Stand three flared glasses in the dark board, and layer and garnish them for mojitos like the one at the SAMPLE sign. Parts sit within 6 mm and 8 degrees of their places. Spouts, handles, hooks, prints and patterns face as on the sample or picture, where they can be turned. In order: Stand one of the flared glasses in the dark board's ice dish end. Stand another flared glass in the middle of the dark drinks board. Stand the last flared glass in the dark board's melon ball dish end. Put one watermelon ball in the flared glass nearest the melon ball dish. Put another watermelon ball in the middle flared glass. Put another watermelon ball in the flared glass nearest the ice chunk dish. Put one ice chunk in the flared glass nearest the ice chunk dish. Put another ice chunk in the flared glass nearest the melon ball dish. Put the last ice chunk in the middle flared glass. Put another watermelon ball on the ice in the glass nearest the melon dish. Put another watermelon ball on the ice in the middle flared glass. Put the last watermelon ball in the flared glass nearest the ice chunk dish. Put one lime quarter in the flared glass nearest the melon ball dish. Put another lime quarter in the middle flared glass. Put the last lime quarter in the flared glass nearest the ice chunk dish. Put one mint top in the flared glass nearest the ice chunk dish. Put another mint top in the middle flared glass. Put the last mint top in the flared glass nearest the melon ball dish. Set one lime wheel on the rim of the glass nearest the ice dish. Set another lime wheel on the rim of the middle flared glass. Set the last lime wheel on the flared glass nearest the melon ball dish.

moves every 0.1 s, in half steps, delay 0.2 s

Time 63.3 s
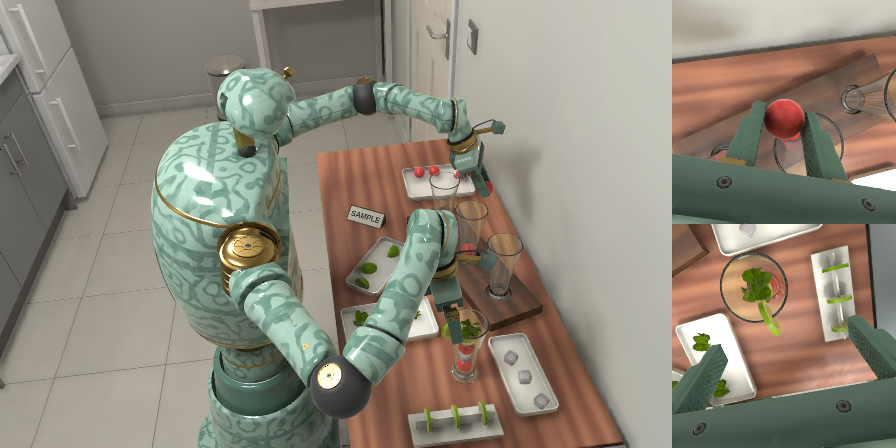C540 R542717435517598502510500401110e493688379 L577719535542590489474500403033e507682597

L507482386499514494500e519486414
L512496389499514494500e515494413
L514510399497512495500
L513524426497508496500
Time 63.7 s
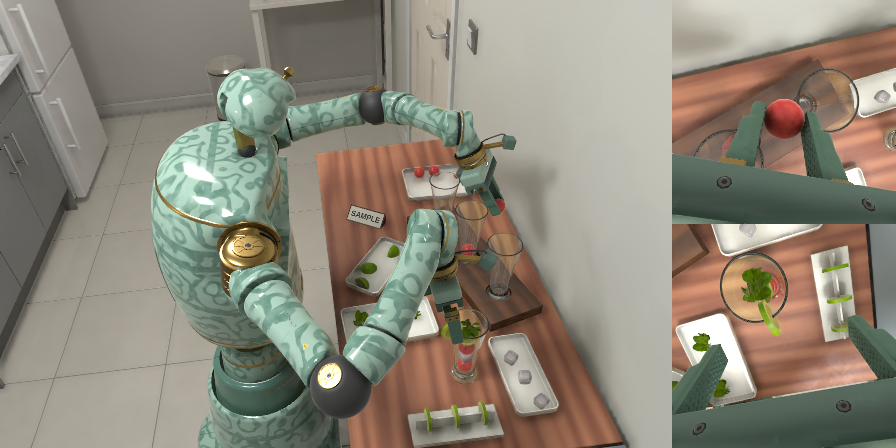C540 R542717435517598502510500401110e493688379 L579715511545588483464500407033e513680580

L512532459
L507524484
hold
L498500502500500498500
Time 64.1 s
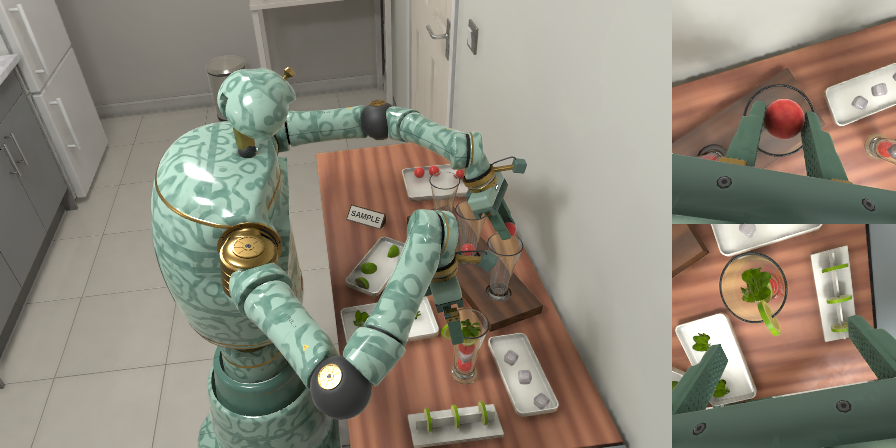C540 R542717435517598502510500401110e493688379 L582720497545587480460500409033e514682566

hold
hold
L496514503
L493530506
